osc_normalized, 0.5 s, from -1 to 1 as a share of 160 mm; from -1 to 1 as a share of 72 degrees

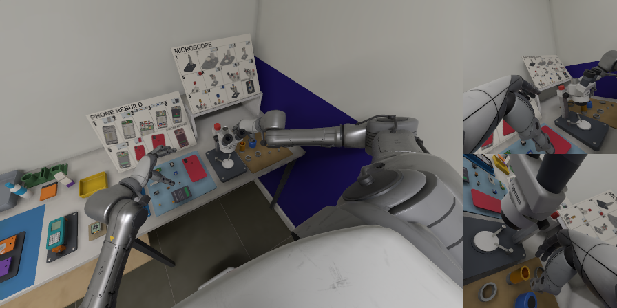R 638 -397 121, 28 -13 -95, 79 59 15, 45, tips 14 20 134, 26 81 136, 7 81 135, -11 43 71. L 552 -31 222, 19 -65 -73, -80 33 -50, 104, tips 9 10 133, 25 -112 135, 7 -113 135, -11 -113 131. Base. Head -29 50. Camera 122 -40 741, 56 -31 -77, -49 -87 0

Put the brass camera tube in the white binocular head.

[0.038, 0.000, -0.135, -0.033, 0.012, 0.053, 0.12, 0.000, 0.000, 0.000, 0.000, 0.000, 0.000, 0.000, 0.000, 0.000, 0.000, 0.000, 0.000, 0.000, 0.000, 0.000, 0.000, 0.000, 0.000, -1.00, 0.000, 0.000, 0.000, 0.000, 0.000, 0.000, 0.000, 0.000, 0.000, 0.000, 0.000, 0.000, 0.000, 0.000, 0.000, 0.000, 0.000]
